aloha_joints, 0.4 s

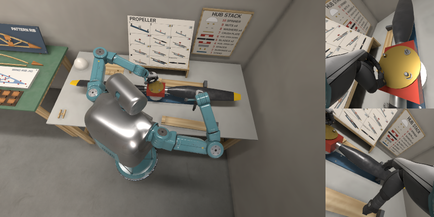R joints 77 69 -38 126 79 -90 35, 451 -289 294, 0 0 -100, 97 26 0, 96, tips 15 -22 118, 21 115 118, 4 117 120. L joints 111 41 -104 122 59 -64 71, 488 104 174, 0 0 -100, -94 34 0, 2, tips 17 -34 106, 19 -58 108, 7 -45 63. Torso joints 274. Base. Camera -155 -367 1199, 42 23 -88, 55 -83 4
[1.932, 0.715, -1.818, 2.132, 1.030, -1.124, 1.242, 0.02, 0.017, -0.034, 0.106, 0.019, -0.058, 0.108, 0.007, -0.045, 0.063, 1.343, 1.208, -0.671, 2.200, 1.383, -1.566, 0.619, 1.00, 0.015, -0.022, 0.118, 0.021, 0.115, 0.118, 0.004, 0.117, 0.120, 0.274, 0.000, 0.000, 0.000]

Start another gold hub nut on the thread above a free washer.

[1.929, 0.789, -1.856, 1.950, 1.556, -0.755, 0.161, 0.00, 0.018, -0.043, 0.102, 0.020, -0.050, 0.104, 0.007, -0.045, 0.063, 1.332, 1.210, -0.677, 2.201, 1.375, -1.557, 0.619, 1.00, 0.015, -0.023, 0.118, 0.021, 0.115, 0.118, 0.004, 0.117, 0.120, 0.277, 0.000, 0.000, 0.000]
